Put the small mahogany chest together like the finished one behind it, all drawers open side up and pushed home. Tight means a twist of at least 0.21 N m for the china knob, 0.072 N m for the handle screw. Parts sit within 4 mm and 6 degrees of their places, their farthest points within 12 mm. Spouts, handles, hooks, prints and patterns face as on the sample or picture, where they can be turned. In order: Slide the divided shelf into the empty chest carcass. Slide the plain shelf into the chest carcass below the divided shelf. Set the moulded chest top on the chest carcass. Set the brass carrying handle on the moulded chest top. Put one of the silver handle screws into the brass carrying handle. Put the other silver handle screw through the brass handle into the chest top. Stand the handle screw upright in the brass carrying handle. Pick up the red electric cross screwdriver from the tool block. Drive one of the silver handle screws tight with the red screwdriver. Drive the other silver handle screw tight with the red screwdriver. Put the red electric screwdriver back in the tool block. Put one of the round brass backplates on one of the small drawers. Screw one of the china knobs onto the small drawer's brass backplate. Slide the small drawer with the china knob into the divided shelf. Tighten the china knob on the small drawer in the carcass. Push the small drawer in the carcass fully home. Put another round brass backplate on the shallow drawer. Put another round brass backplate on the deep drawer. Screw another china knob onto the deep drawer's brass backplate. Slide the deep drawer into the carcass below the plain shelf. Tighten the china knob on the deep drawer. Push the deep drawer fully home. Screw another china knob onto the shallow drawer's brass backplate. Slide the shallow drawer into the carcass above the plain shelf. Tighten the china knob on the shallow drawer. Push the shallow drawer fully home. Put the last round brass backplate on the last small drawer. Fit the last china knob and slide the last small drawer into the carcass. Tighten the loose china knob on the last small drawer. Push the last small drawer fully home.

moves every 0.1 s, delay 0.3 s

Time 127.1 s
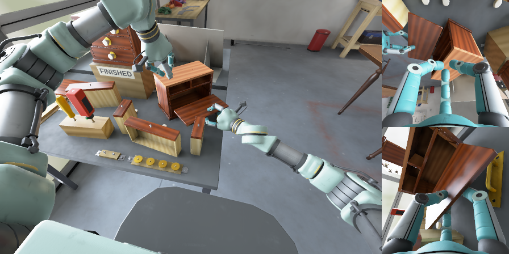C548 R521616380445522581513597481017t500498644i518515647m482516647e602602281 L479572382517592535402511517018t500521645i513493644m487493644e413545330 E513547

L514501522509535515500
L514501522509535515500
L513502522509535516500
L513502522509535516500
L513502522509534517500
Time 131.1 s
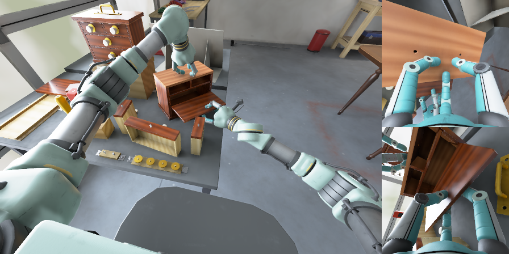C547 R518615383445519581509598483017t500498644i518515647m482516647e598603284 L496586412514588546526452584028t500523647i520491646m482491646e443560337 E513547

Li501486502m494485503
Li501485502
hold
R499499502 Li501485502m493485503
R497499505 Li501484503
R495499507500501500500 Lm493484504
R495499507
R496499505
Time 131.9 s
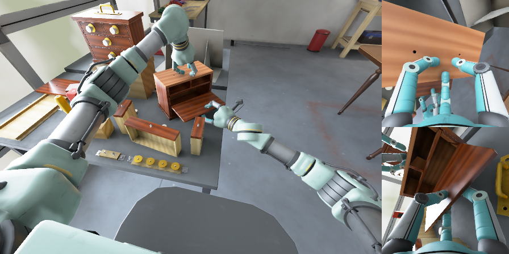C547 R517615384445519581509598483017t500498644i518515647m482516647e597603284 L496585412514588546526452584029t500523647i520490646m481489646e443560337 E513547

R497499505 Li501484502m492485504
R497499504 Li502484502
R496498505
R496499506
R495499507
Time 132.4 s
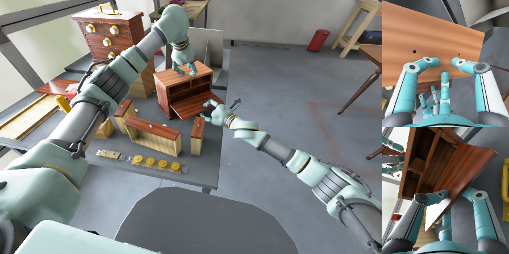C547 R516615387446519582509598483017t500498644i518515647m482516647e595603286 L496585412514588546526452584029t500523647i519489647m481488646e443560337 E513547

R496499506 Li503485502m491486504
R497499504
hold
Li504485503
hold
